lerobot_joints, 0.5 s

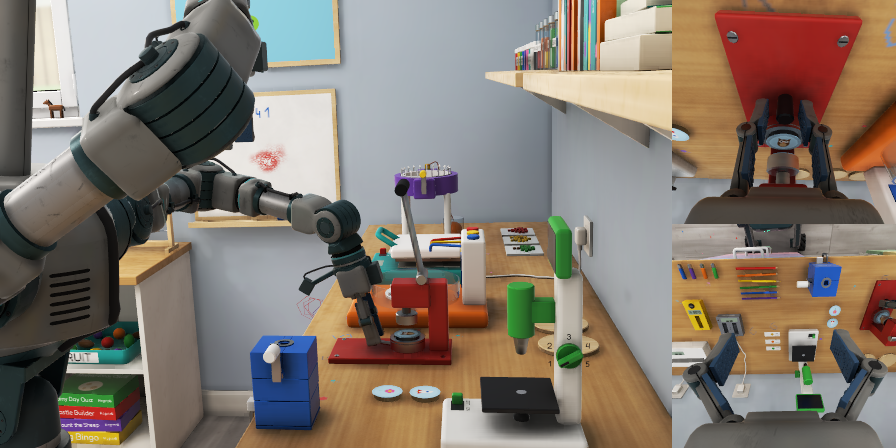R joints 129 3 -61 91 -56 116 -76, 309 59 427, 0 0 -100, 0 100 0, 96. L joints 19 91 -20 117 78 -66 28, 434 462 41, 27 -1 -96, 3 100 0, 33. Torso joints 227. Camera 575 -882 505, -15 97 -19, 99 14 -5
{"right_j1.pos": 128.8, "right_j2.pos": 2.9, "right_j3.pos": -61.2, "right_j4.pos": 90.6, "right_j5.pos": -56.5, "right_j6.pos": 115.5, "right_j7.pos": -76.5, "right_grip.pos": 100, "left_j1.pos": 18.8, "left_j2.pos": 91.1, "left_j3.pos": -20.5, "left_j4.pos": 117.4, "left_j5.pos": 78.2, "left_j6.pos": -66.0, "left_j7.pos": 28.3, "left_grip.pos": 34, "t1.pos": 226.7}

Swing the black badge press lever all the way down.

{"right_j1.pos": 128.8, "right_j2.pos": 2.8, "right_j3.pos": -61.2, "right_j4.pos": 90.7, "right_j5.pos": -56.5, "right_j6.pos": 115.5, "right_j7.pos": -76.4, "right_grip.pos": 100, "left_j1.pos": 20.3, "left_j2.pos": 97.6, "left_j3.pos": -20.9, "left_j4.pos": 119.5, "left_j5.pos": 84.1, "left_j6.pos": -64.0, "left_j7.pos": 28.3, "left_grip.pos": 69, "t1.pos": 226.7}
